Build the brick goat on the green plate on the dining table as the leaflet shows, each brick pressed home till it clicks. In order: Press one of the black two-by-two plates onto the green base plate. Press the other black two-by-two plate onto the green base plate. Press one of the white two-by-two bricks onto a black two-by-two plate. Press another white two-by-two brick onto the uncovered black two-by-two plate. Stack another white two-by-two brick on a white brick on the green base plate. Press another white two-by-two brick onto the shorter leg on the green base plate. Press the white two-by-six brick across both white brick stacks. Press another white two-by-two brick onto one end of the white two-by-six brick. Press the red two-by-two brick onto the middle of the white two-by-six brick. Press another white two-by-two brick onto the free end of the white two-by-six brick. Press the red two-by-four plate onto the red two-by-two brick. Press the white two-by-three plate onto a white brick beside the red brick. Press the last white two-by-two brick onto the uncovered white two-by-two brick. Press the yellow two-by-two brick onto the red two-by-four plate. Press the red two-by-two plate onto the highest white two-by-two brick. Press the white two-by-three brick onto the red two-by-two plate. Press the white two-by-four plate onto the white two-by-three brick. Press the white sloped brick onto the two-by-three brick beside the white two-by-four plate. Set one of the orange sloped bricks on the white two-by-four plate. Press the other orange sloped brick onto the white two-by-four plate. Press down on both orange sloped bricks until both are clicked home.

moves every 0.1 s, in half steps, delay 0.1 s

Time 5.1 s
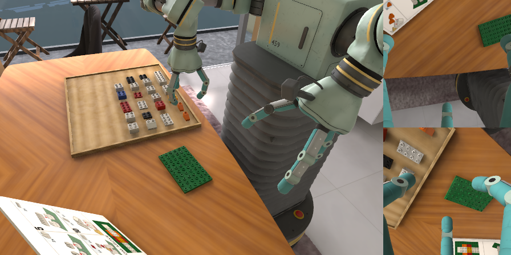C540 R497602416501600500545500411077t500447647i537522645m463522645e472551480 L543576330457590494434473570142t500582647i571459647m429459647e635522317

R444550545499504502500t500510498i490494489m510494489 L472492449500472541500
R444550545t500512493i496498494m504498494 L472490449497472542500
R444550544t500512489i497498497m503498497 L472490449499470543500
R444548544500504500500t500512488 L472492449498472540500
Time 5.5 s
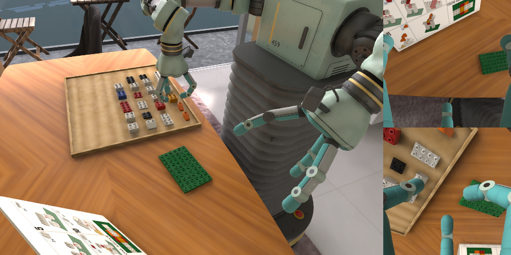C540 R488610423500600500544500410052t500460643i527516633m473516633e471555490 L537574321439578486432458559142t500582647i571459647m429459647e642532315

R444548544t500510495i497498498m503498498 L471492451500472541500
R444548545t500509500i486492493m514492493 L470492452499474539500
R444550545500502500500t500497502i499500500m501500500 L471492455499474539500
R444548544t500498497 L475492457499476537500
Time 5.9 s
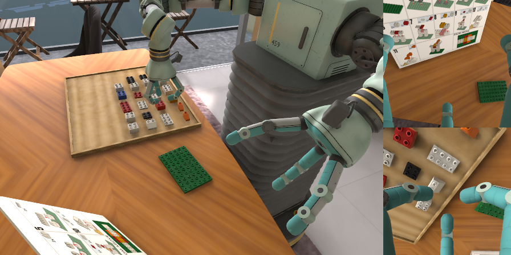C540 R479617429501600500542500409033t500472636i520512630m480512630e471559499 L532572312426563475434443549142t500582647i571459647m429459647e645540314

R448546541499502502500t500499497i503502502m497502502 L476492459500476535500
R451542538499502502500t500501497i504502501m496502501 L479494463499478532500
R456540536t500501499 L480494465498480530500
R462538532500502500500 L482496471500482526500
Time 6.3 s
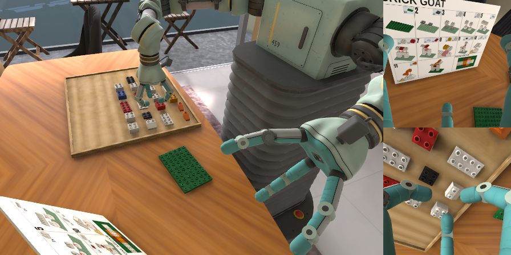C540 R470625436500600500541500409041t500470633i524514632m476514632e472563505 L528570305420549465440431541142t500582647i571459647m429459647e645543314

R469536526 L484496476499484522500
R476534520 L489496485500490515500
R483532514
R490528509
